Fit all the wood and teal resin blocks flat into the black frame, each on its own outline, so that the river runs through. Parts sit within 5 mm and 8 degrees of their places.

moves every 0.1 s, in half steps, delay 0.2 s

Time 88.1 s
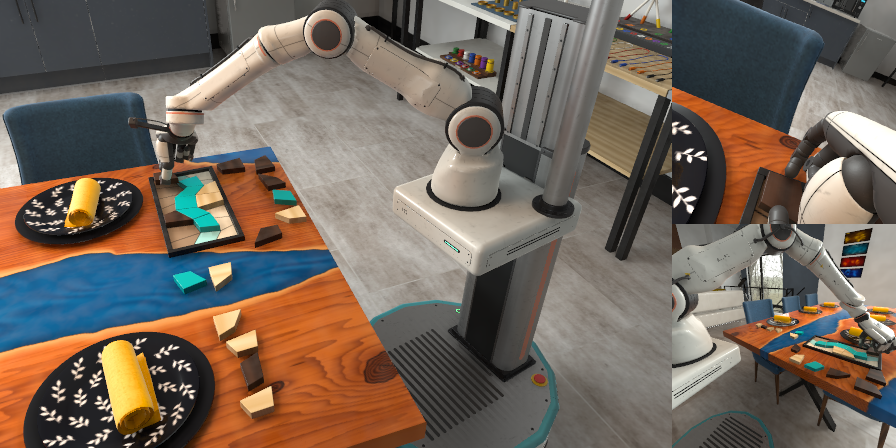C535 R382695582475597493473500596024t524536655i524598657m509564589r485560580l469559573e499581538

R502504500
R502502500
hold
hold
Rt501508498r500501499
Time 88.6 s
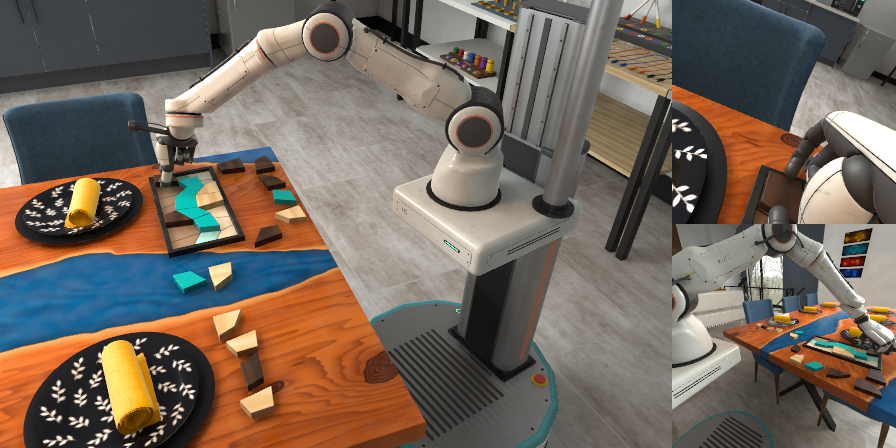C535 R382697582475597493473500596024t524535655i524598657m509564589r485560580l469559573e498582538

Rt501504499i501496498
Rt500499500i500501500r500499500
Rr500499500
Rt499498500i499502500
Rt499497500i499503500
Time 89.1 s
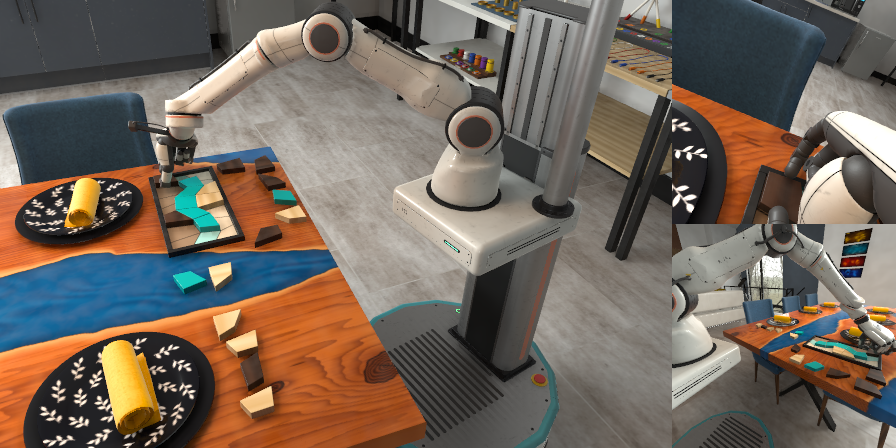C535 R382697582475597493473500596025t524535655i524598656m509564589r486560580l469559573e498582538

Rt499497501i499504501m500499504r500499502l500499502
Rm500499508r500496505l500499504
Rm500500510r500498508l500498505
Rm500500509l501498508
Rm500499508r500500504
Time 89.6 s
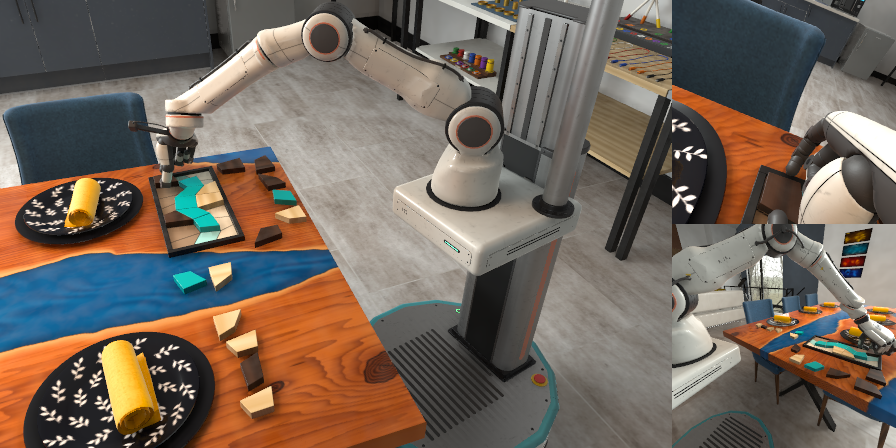C535 R382697582475597493473500596030t523531656i523602657m509563596r486557585l469558576e498582538

R502492498m500499506r500500503l501499505
R502482498r500500503
R509476504r500500503l501500502
R519476508500498498500r500500503l501500502
R537482519501496494500m500500501r500500503
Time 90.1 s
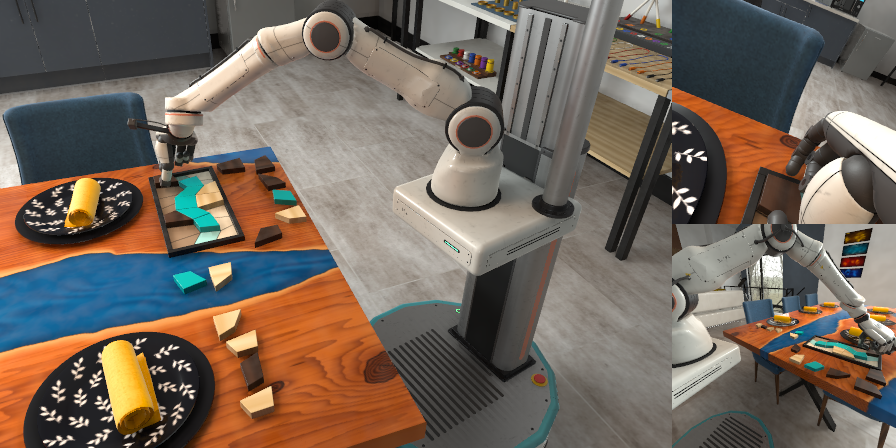C535 R383694583475597493473500596030t523531656i523602657m509562605r486557591l470556584e499580538

R557486527502496490500
R578492538503494486500
R588494545505492485500
R595498550506494483500
R598502549504494482500
